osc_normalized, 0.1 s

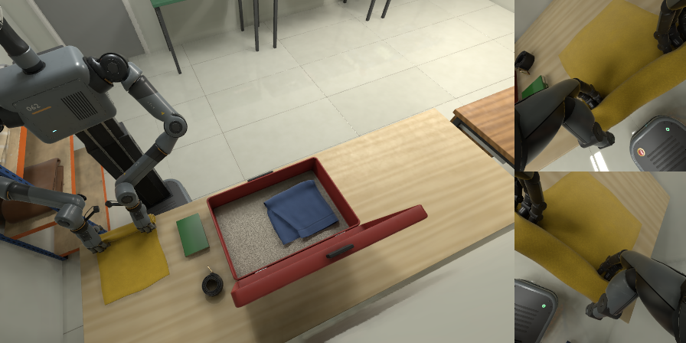R 344 -204 33, -38 5 -92, 91 -14 -39, 62, tips 17 7 124, 27 86 124, 6 86 125, -16 86 121. L 374 -15 33, -38 6 -92, -91 15 38, 63, tips 17 -7 123, 27 -86 125, 6 -86 124, -16 -86 121. Base. Camera 1069 229 1172, -46 26 -85, 54 84 -4

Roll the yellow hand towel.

[-0.004, 0.001, -0.001, 0.000, 0.000, 0.000, -0.30, 0.000, 0.000, 0.000, 0.000, 0.000, 0.000, 0.000, 0.000, 0.000, 0.000, 0.000, 0.000, -0.005, 0.001, -0.001, 0.000, 0.000, 0.000, -0.29, 0.000, 0.000, 0.000, 0.000, 0.000, 0.000, 0.000, 0.000, 0.000, 0.000, 0.000, 0.000, 0.000, 0.000, 0.000]
